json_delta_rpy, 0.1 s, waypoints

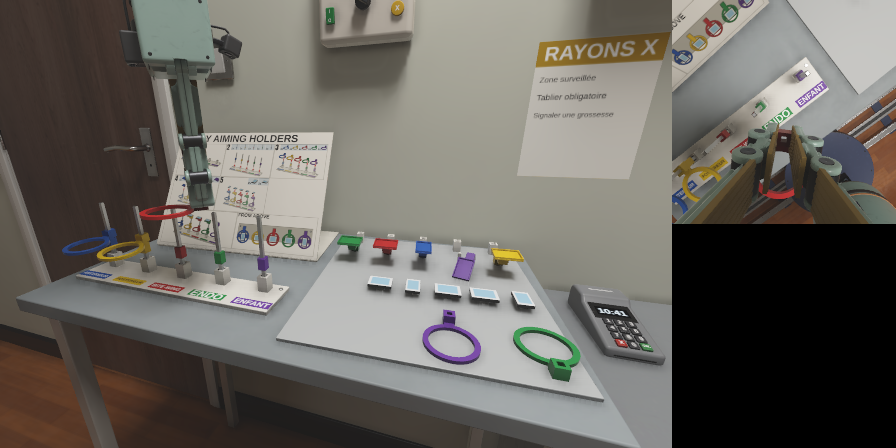R 508 -59 191, 0 -2 -100, -71 -70 1, 15. Camera 135 -400 284, 90 30 -31, 31 -95 -1

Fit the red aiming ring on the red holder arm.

{"arm": {"position": {"x": 7.3, "y": 17.6, "z": 0.5}, "rotation": {"roll": 0.9, "pitch": -0.5, "yaw": 8.7}, "grip": 0.00}}
